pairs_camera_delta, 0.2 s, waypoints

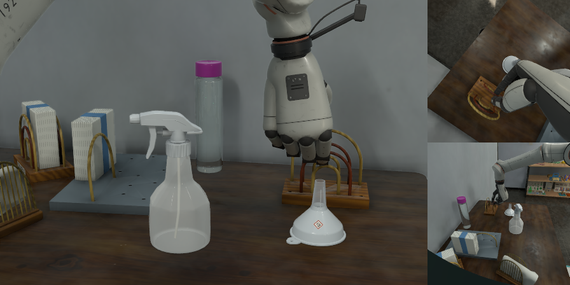R 187 16 1043, 24 56 79, -3 82 -57, 0, tips 23 52 177, 24 79 178, 9 64 89, -15 61 80, -31 59 73. Camera 400, -1 -96 -27

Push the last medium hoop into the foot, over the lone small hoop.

position x=-1 y=-6 z=-6 grip=+3 thumb thumb_x=-1 thumb_y=-4 thumb_z=+0 index index_x=-1 index_y=+5 index_z=+1 middle middle_x=+0 middle_y=-2 middle_z=+5 ring ring_x=+1 ring_y=-3 ring_z=+5 little little_x=+0 little_y=-2 little_z=+5
